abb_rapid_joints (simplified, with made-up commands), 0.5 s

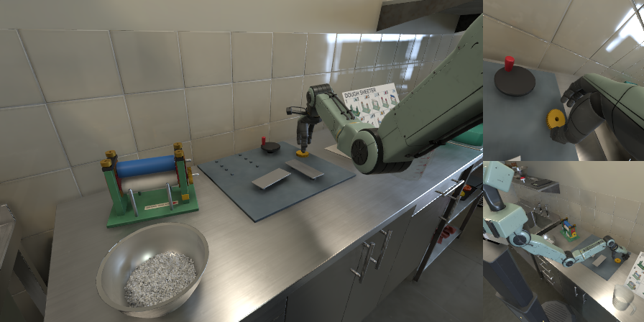R joints 46 32 73 -8 -70 14, 573 -514 59, 0 1 -100, 52 -86 0, 63, tips 19 15 149, 27 97 150, 5 97 150, -16 98 146. Torso joints 750. Base. Camera 209 378 448, 55 -71 -45, -79 -61 -2
MoveAbsJ [45.6,32.4,73.3,-8.1,-69.9,13.6], v10, fine, tool0;
g_MoveTo 62.9;
Set_thumb [19.0,15.1,149.1];
Set_index [27.1,96.8,150.0];
Set_middle [5.2,97.2,150.0];
Set_ring [-15.9,97.9,145.7];
Set_torso [750.3];
Set_base [0.0,0.0,0.0];

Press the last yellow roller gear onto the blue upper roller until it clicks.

MoveAbsJ [45.6,32.1,72.5,-8.4,-68.8,13.9], v10, fine, tool0;
g_MoveTo 63.4;
Set_thumb [19.1,14.8,149.1];
Set_index [27.1,97.0,150.0];
Set_middle [5.2,97.7,150.0];
Set_ring [-15.9,98.0,145.7];
